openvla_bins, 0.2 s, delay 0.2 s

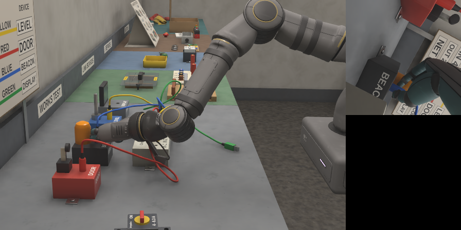R -174 49 1076, -49 8 87, -87 3 -49, 1, tips 14 30 104, 15 50 105, 6 38 53. Base. Camera 1290, 1 -96 -29

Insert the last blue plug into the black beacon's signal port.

128 126 127 128 128 128 0 128 128 128 128 128 128 128 128 128 128 128 128
